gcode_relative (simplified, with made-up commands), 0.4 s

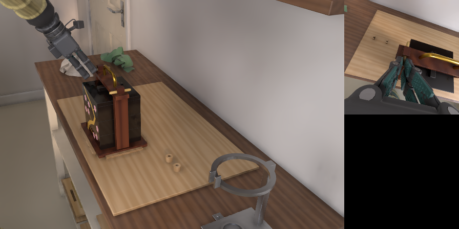R 539 120 1079, 52 12 -85, 22 -98 0, 9. Base. Camera 524 -967 1517, 23 84 -49, 97 -25 4

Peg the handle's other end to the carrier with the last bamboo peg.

G91 G1 X-3.7 Y-0.7 Z0.7 A0.0 B0.0 C0.0 S17.9
